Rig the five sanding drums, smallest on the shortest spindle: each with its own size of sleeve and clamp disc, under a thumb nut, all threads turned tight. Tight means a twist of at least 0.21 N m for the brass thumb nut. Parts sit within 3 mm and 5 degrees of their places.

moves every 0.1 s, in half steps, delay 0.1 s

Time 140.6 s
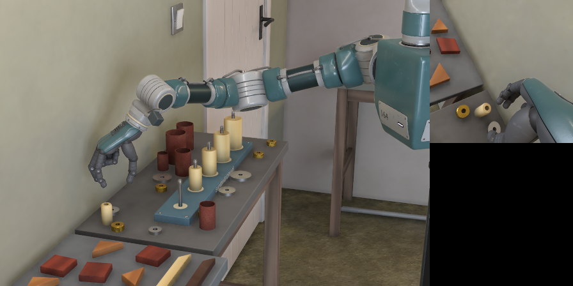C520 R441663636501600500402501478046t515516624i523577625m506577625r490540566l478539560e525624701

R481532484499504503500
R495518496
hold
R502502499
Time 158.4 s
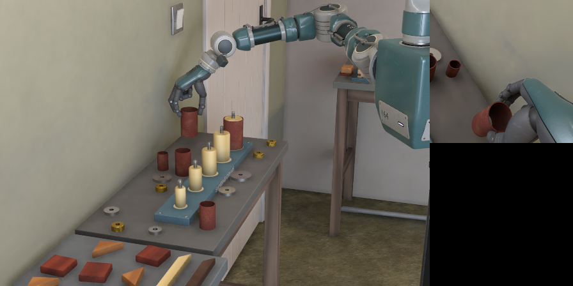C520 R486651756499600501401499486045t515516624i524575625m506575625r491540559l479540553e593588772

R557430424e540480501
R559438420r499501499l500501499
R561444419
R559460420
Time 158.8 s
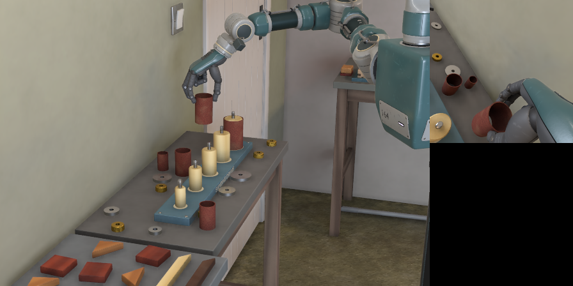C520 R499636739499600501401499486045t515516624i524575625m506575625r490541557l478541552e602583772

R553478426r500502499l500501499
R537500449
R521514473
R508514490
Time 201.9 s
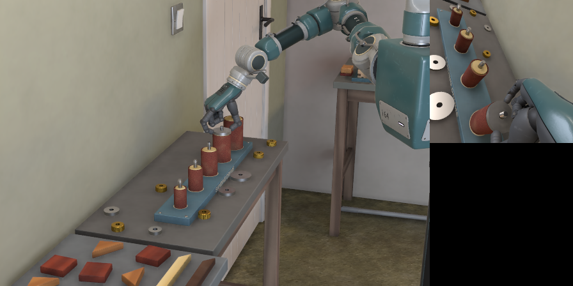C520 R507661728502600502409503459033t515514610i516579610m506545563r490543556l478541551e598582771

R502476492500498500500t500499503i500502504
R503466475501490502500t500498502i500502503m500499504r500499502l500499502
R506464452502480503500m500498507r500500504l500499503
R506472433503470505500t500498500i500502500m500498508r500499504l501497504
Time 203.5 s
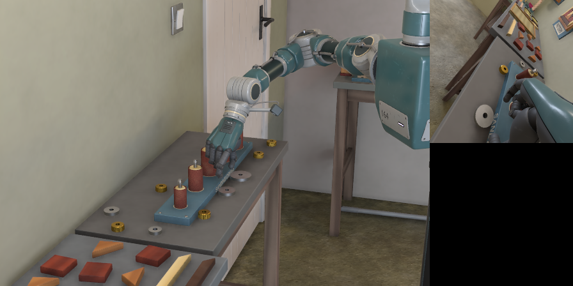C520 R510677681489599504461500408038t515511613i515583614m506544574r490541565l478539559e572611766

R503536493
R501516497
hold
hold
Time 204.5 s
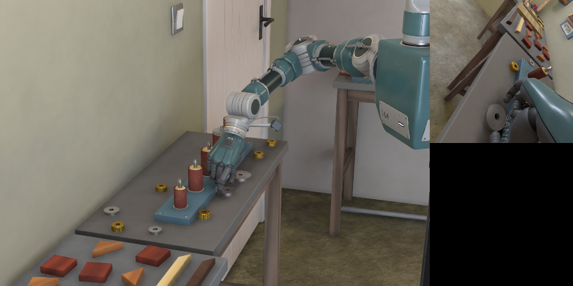C520 R510684680489599505462500407031t515515612i515578613m506544573r490541565l479539559e570614764

R502514499t501504499i501496498m500500497r500500498l500500498
R502510499t501506499i501495498m500500497l500500497
Rt500498500i500503500m500500502r500500501l500500501
Rt500499500i500502500m500500502r500500501l500500501
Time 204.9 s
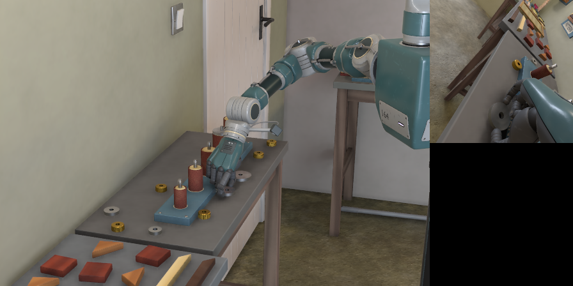C520 R510686680488599504462500407026t515518610i516575610m506544571r490540563l479539557e570615764

Rt500502500i500499500m500500499r500501499l500501499
Rt500504499i500496499r500500497l501500497
Rm500500497r500500497l501501497
R504504500i500497499m500500497r500500497l501501498
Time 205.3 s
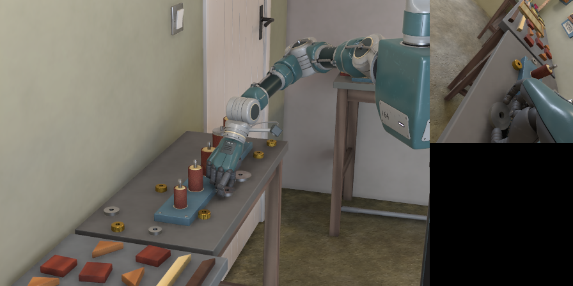C520 R510686680489599504462500407026t515519610i516575610m506544571r490540562l479540556e570615764

R504504500m500500497r500500497l500500498
R504504500500500500500t501506495i501494496m500500497l500500498
Rt502505496m500500497r500501497l500500498
Ri501495497m500500497r500501497l500501498
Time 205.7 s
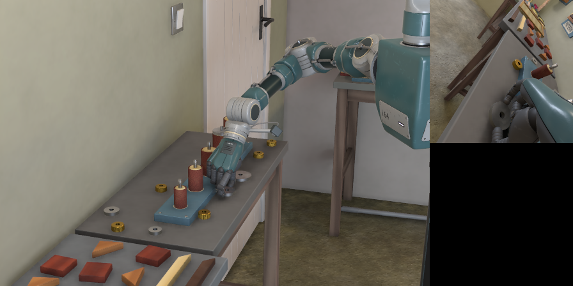C520 R510687680489599504462500407024t516520607i516574607m506544567r490540559l479540553e570615764

Rt501507498i501494498m500500497l500501498
hold
Ri501494499m500501498r499501499l500501499
hold
Rt500505499
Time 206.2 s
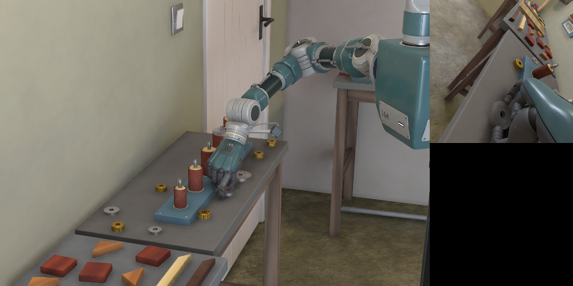C520 R510687680489599504462500407024t516520607i517574607m506544563r490542557l478542551e570615764

Rt500503500i500497500r500501500
R501492497m500500502r500500501l501499501
R501484497t500503499r500500502l501499502
R502466499m500499503
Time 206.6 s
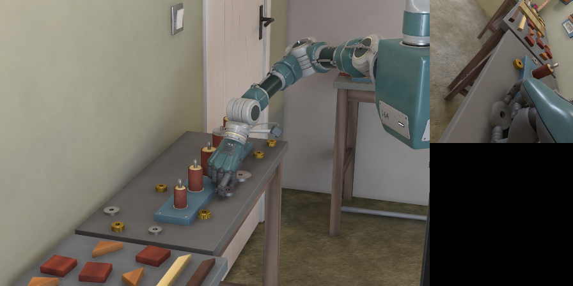C520 R510686680489599504462500407025t516519607i516574608m506545564r490542557l478541552e570615764

R503450501
R500432504
R498418508
R489410521
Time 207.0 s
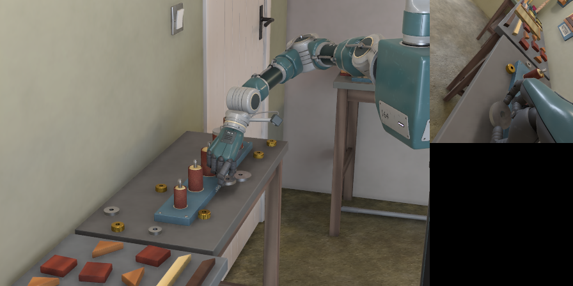C520 R510675681488599504462500407024t516520607i516574608m506544566r490542558l479541553e572610766

R483412534
R473424552
R466438563
R463462567
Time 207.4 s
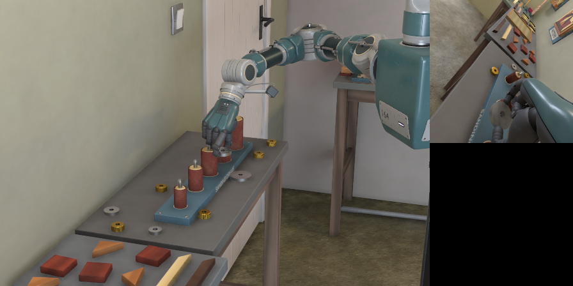C520 R505658690488599504462500407024t516520607i516574608m506544566r490542558l479541553e576603768

R467486562
R477506544
R488512523
R497510507
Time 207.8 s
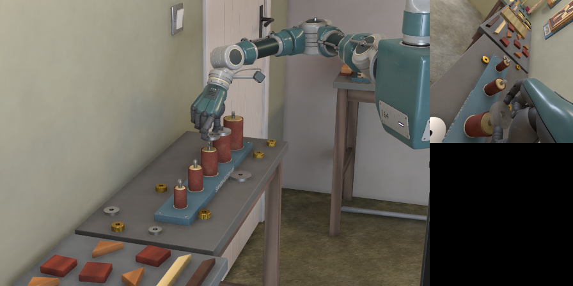C520 R499656701489599504462500407024t516520607i516574608m506544566r490542558l479541553e578601769

hold
hold
hold
R502500499498500501500
R502504499493500504500
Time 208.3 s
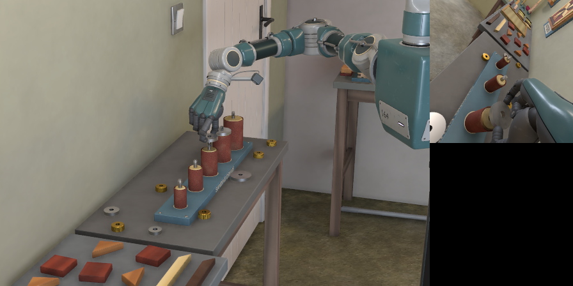C520 R498657702489599504462499407024t516520607i516574608m506544566r490542558l479541553e578601769

R500508500491500505500
R502510499
R502512499
R502512499
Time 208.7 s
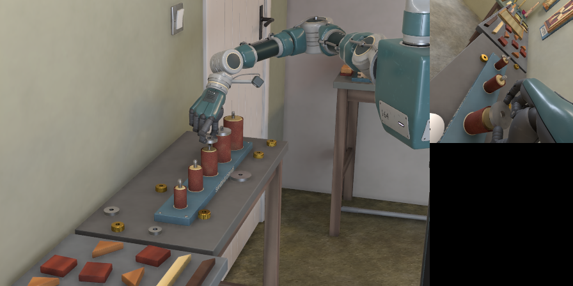C520 R498659702486599500462495407024t516520607i516574608m506544566r490542558l479541553e579600769

R502512499
R503510498
R502510496
R502510496
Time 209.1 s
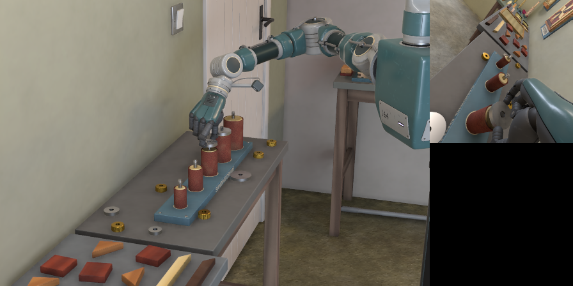C520 R498662702486599500462495407024t516520607i516574608m506544566r490542558l479541553e579601769

R502510499
R502510499
R502508499
hold
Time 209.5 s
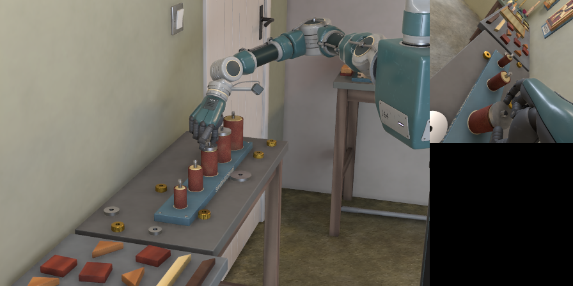C520 R498664702487599500462495407024t516520607i516574608m506544566r490542558l479541553e578601769

R503500498
hold
hold
R502498499t500502500i500498499r500500501
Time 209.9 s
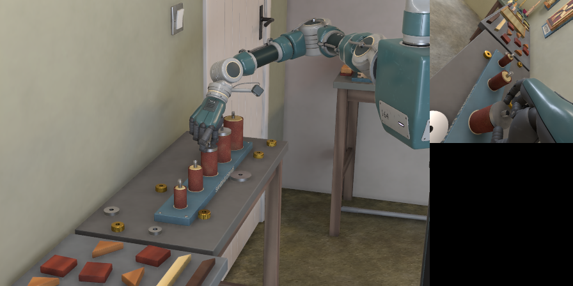C520 R498665702486599500462495407024t516520606i516574608m506544566r490542559l479541553e578601769

R502496499t500501500i500499500r500500501
Rt500499500i500501500r500500499
R501494497t498498500i500501500r500500499
R502484496t498498501i500502500
R500472496t499497502i499503500
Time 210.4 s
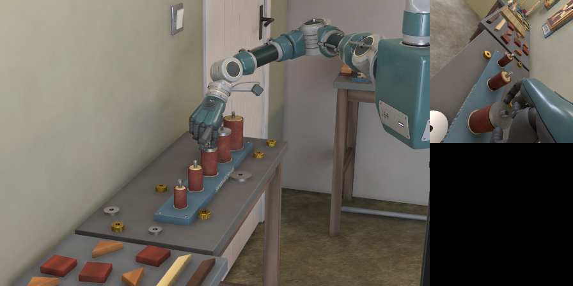C520 R498663702486599500462495407027t514518607i516576608m506544566r490542558l479541553e578601769

R485458483501500502500t501497502i499504502m500500502r500500502l500500501
R466452467503500505500i499503501m500500505r500499504l500498503
R442466446504498507500t501498500m500500506r500499504e437544473
R426486432505498509500m500500505r500499505l501499503e418558456
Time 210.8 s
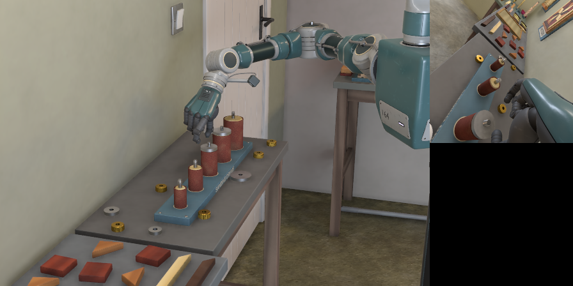C520 R491655696484599502463495407032t515515609i515580609m506544570r490541562l478539556e572606766

R420500425505496509500m500500503r500499503l501499502e411556446
R421512426505498509500m500500502r500500502l500500502e416554438
R422518428505498509500r500500502l500500502
R422524428506498510500
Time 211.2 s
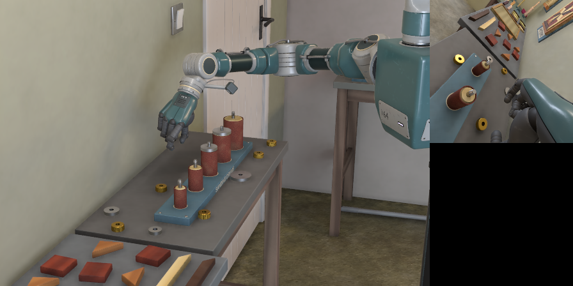C520 R474657681479598505465497406033t516514608i515580609m506544574r490540565l478539558e554617753

R423530430506498510500
R423534430506498510500l500500501
R424538432503498510500
R426542432503496510500
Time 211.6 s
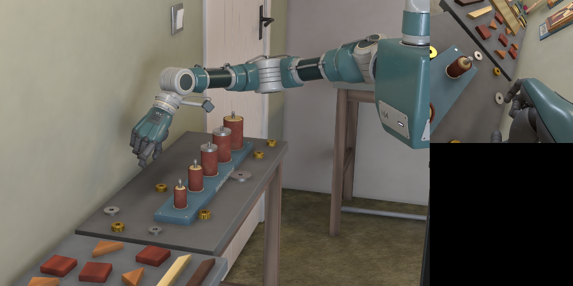C520 R457664666473596508467499406033t516514608i515580609m506544574r490540566l478539559e540624737

R428548436503498510500
R432554438505498509500e456516412
R440562447505498509500
R454560458502498508500
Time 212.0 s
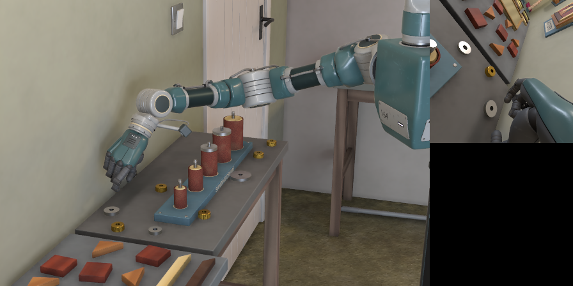C520 R443675654468594511469500405033t516514608i515580609m506544574r490540566l478539560e531628719

R474552476
R489536490
R499518498
R502506499501500502500
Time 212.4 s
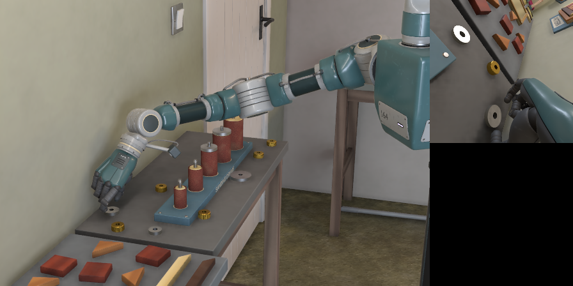C520 R439683650467594511469500405033t516514608i515580609m506544574r490540566l478539560e530631712

hold
hold
R503504501t501503498i501497498
R503510501t500503500i500498500
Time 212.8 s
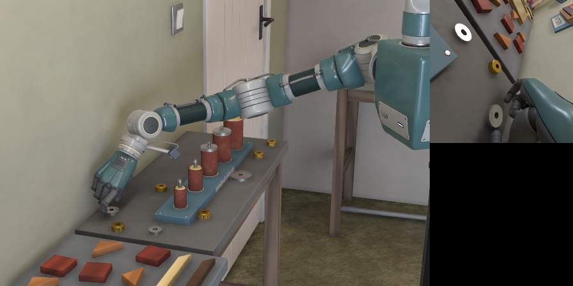C520 R439684650466594511469500405032t516515608i516579609m506544574r490540566l478539560e530631712

R502514499t500505499i501495499m500500498r500500498l501501498
R502512499t500500499i500500499m500500501r499500500l501500500
R503510498t500502499i500498498m500500499r500500499
R504508500t500500499i500500499m500500501r500500501
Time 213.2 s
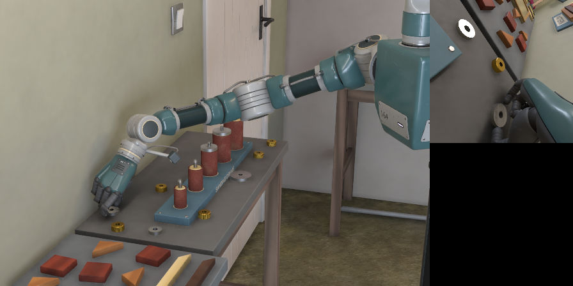C520 R439687650466594511469500405027t516518607i516576607m506544574r490540566l479539559e530632711

hold
Ri500500501
Rt500499500
hold
R502502499t500502500i500498500
Rt501505500i501495500
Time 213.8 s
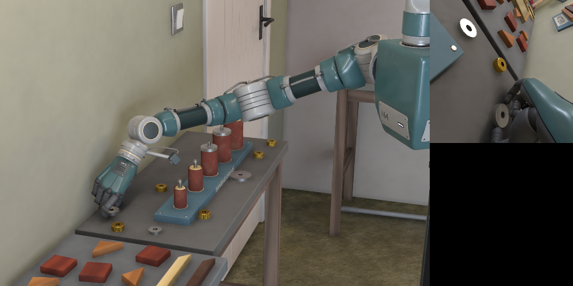C520 R439687650466594511469500405027t516518606i516576607m506544574r490540566l479539560e530633711

hold
R503502501i501495501
Rt500502500i500496501
Rt499499500i500499500
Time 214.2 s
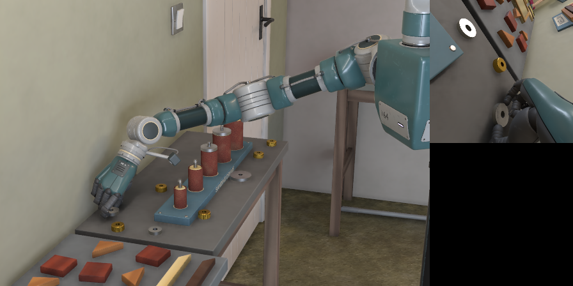C520 R439687650466594511469500405021t517522607i517572608m506544574r490540566l479539560e530633711

Rt499501499i500497499m500500498r500500498l500501498
Rt500504499i501495498m500500497r500500497l500500497
Rm500500497l501500497
Rt501506499i501494499m500500497r500500497l501500497
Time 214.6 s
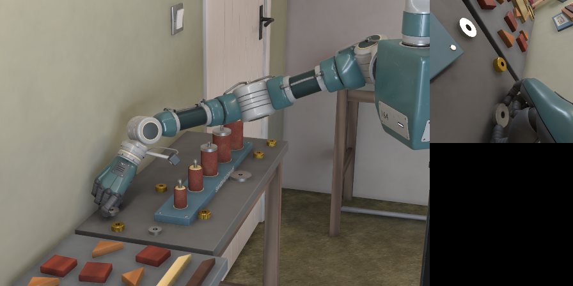C520 R439687650466594511469500405020t516522606i517570606m506544571r490540564l479539557e530633711

Rm500500497r500500497
Rm500500497l500500498
Rt501506498m500500497r500500497l500500498
Ri501494499m500500497l500500498
hold
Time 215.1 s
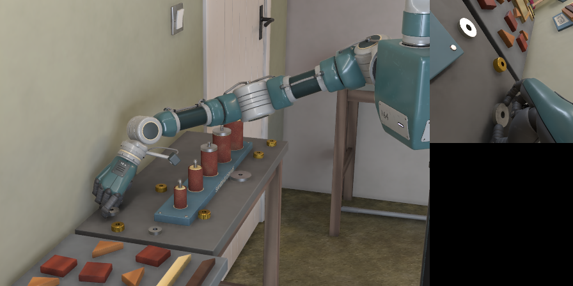C520 R439687650466594511469500405019t516523606i517570607m506544567r490540560l479539554e530633711

Rm500500497r500501498l500501498
hold
R503500501
R503492501m500501498r500501498l500501499
R505482501
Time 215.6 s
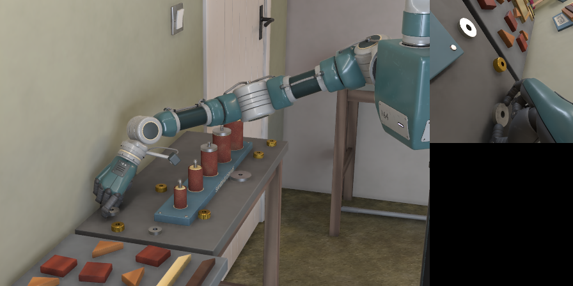C520 R439687651467594511469500405019t517523606i517570607m506544564r490541557l478541552e530633711

R518462506501504502500t501504499l500501499
R532446511501508502500t500502499i500496499r499502500l500501500
R556434522500514500500i500497499m500500502r499501501l500500501
R572432531499520498500m500500503r500500502l501499502
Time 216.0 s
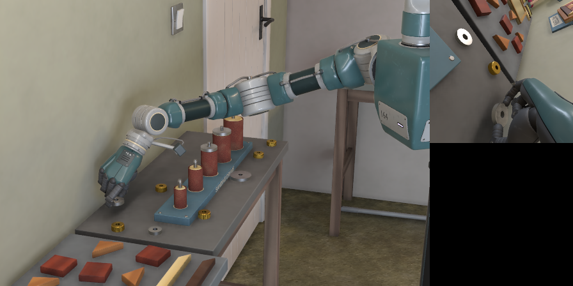C520 R445677653466593513464500407020t517523606i517571607m506545563r490543557l478542551e533630721

R584434538500522500500t500503499i500496499
R589440540500524500500i501495499m500500501
R595444541500526500500t500504499i501494499m500500499r500501499l500501499e544472576
R596448543499526498500t500505498i501494498m500500498r499501498
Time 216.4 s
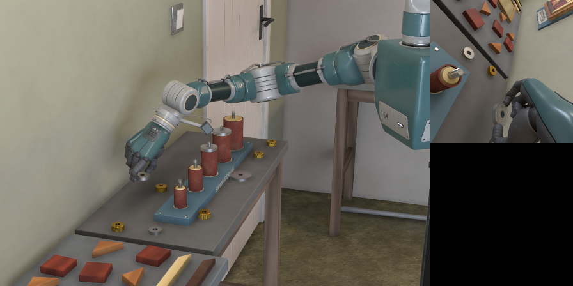C520 R462664662468593518449499414020t517523606i517570608m506545565r490542558l479541552e541625738

R600456545499526498500t500506498i501493498
R600464545501528497500
R596476543502526499500
R584490538502524499500
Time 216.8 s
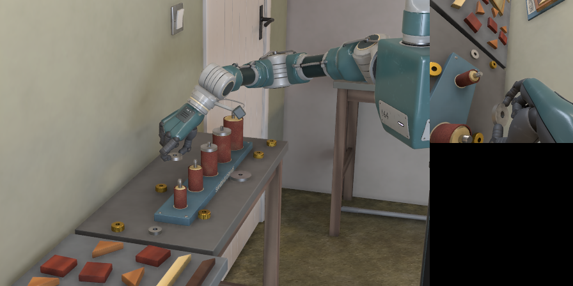C520 R482657672472593523434498425020t517523606i517570607m506545563r490543557l478542551e552620751

R559506528501516497500
R532516514499508498500
R513516502
R504506500502502499500t500504499i500496499l500500499
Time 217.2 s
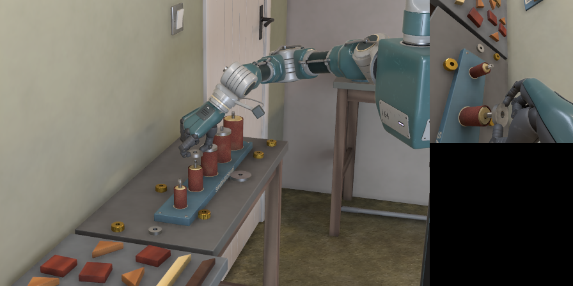C520 R490659676474594524428498430020t517523606i517570607m506545563r490543557l478542551e557619755

R502500499t500502499i500497499l501500500
Rm500500502r500500501l501499501
Rr500499502l501499502
R502504499m500499503
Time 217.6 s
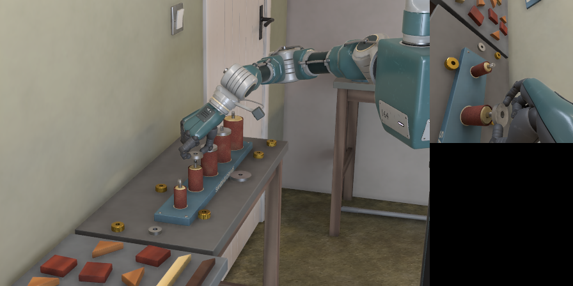C520 R490659676475594525428499431020t517523607i517571608m506545565r490542558l479541552e556619755

R502508499
R502510499502500499500
R502510499
R502510496
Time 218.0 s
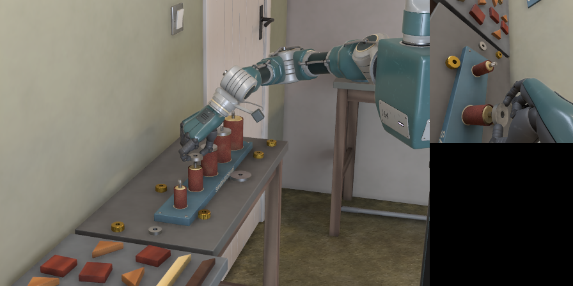C520 R489661676475593526428500431020t517523606i517571608m506544566r490542558l479541553e556620755

R502512496
R503510498
R502510499
R502510499
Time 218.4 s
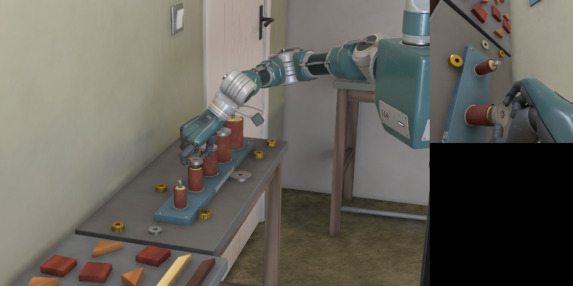C520 R489664676475593526428500431020t517523606i517571608m506544566r490542558l479541553e556620755

R503512498
R503512498
R503510498
R502506499
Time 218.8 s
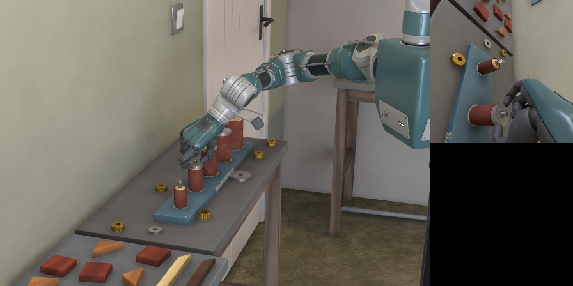C520 R490666676475593526428500431020t517523606i517571608m506544566r490542558l479541553e557621754

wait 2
R502498499t500501500i500498500
R502496499t500500501i500499500
Rt500499500i500501500
R502492499t500498500i500502500
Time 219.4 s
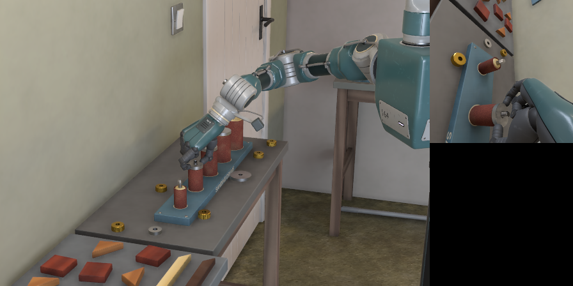C520 R489666676476593526428500431020t517522607i517571608m506544566r490542558l479541553e557621754

R503482498t500497500i500503500
R500470493498500501500t500497500i500503500
R491460470495506499500t499497500i499503500m500500503r500500502l500499502
R479456442491510494500m500500505r500500503l501498503e450512456
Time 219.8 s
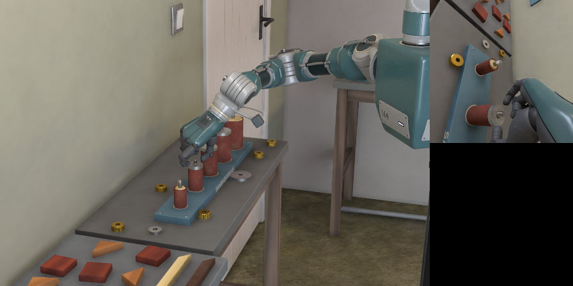C520 R489661674476594524427499432026t517518607i517575608m506544567r490542559l478540553e555621753

R465468416487516489500m500500506r500500504l501498503e431520432
R459488401484518489500r500500503l501499503
R458506395482520490500m500500503l500500502
R458516395482520490500r500500502l500500502
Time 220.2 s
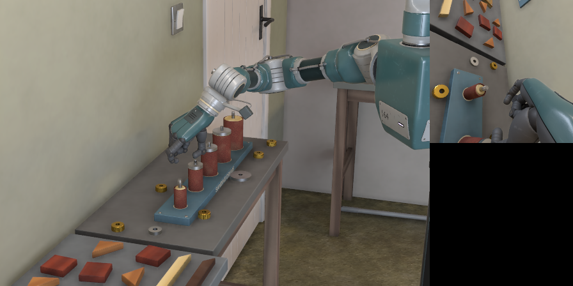C520 R481658655486598516419499441027t516517607i516576608m506544573r490541563l479539557e540627736

R458528399482520490500r500500502
R460538403482520490500l500500502
R463552408483518491500r500499501
R465564416484516493500r500499501
